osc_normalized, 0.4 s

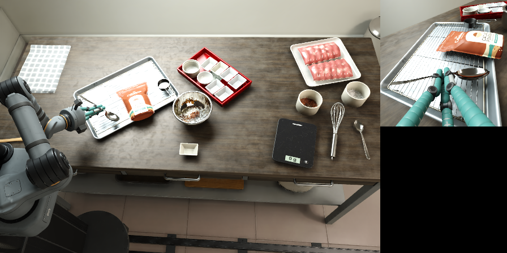R 179 515 53, 44 70 -57, 87 -17 46, 6. Base. Camera 729 -284 1269, -9 50 -86, 100 6 -7

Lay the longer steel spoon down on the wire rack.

[0.002, 0.000, -0.009, 0.000, 0.000, 0.000, 0.74, 0.000, 0.000, 0.000]
